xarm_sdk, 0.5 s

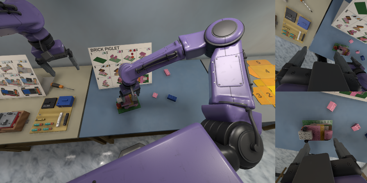R 424 -109 139, 1 0 -100, 10 -100 0, 82. L 560 146 339, 0 0 -100, 0 -100 0, 94. Base. Camera 114 -26 694, 50 -21 -84, -38 -92 0
right.set_servo_cartesian([424.2, -109.3, 139.3, -179.8, -0.4, 5.7])
right.set_gripper_position(741)
left.set_servo_cartesian([560.3, 145.6, 339.2, 180.0, 0.0, 0.0])
left.set_gripper_position(850)
base.move(0.0, 0.0, 0.0)

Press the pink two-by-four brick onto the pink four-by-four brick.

right.set_servo_cartesian([454.0, -258.0, 133.4, -180.0, 0.0, 32.0])
left.set_servo_cartesian([560.3, 145.4, 339.3, 180.0, 0.0, 0.0])
